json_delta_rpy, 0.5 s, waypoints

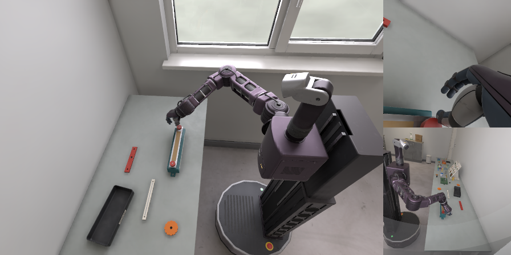R 538 -280 72, 0 -1 -100, 87 -49 0, 26, tips 9 23 103, 20 61 105, 6 62 105, -8 33 56, -18 33 50. Base. Camera 340 425 942, 8 -62 -78, -100 -9 -4

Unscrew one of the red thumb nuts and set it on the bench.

{"arm": {"position": {"x": -19.8, "y": 18.0, "z": -1.0}, "rotation": {"roll": 0.0, "pitch": -0.1, "yaw": -0.1}, "grip": 0.39, "thumb": {"thumb_x": 6.9, "thumb_y": -5.8, "thumb_z": 1.4}, "index": {"index_x": 0.4, "index_y": 0.2, "index_z": 0.0}, "middle": {"middle_x": 0.0, "middle_y": 0.1, "middle_z": 0.0}, "ring": {"ring_x": 0.0, "ring_y": -0.1, "ring_z": -0.1}, "little": {"little_x": 0.2, "little_y": 0.0, "little_z": 0.1}}, "base": {"forward": 0.1, "left": 0.1, "turn_left": 0.0}}
